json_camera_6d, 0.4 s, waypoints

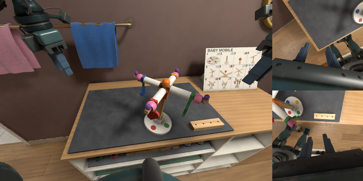R 317 -35 279, -4 73 68, 92 -24 31, 30. L -244 -72 351, 5 73 68, 80 38 -46, 48. Base. Head 7 39. Camera 1324, 0 -78 -63
{"right": {"position": [0.317, -0.035, 0.279], "rotation": [-0.393, -0.639, 0.661, 0.919, -0.242, 0.311], "gripper": 0.030}, "left": {"position": [-0.244, -0.072, 0.351], "rotation": [0.595, -0.571, 0.566, 0.802, 0.379, -0.461], "gripper": 0.048}, "base": [0.000, 0.000, 0.000], "head": [0.118, 0.677]}

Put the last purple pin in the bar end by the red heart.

{"done": true}
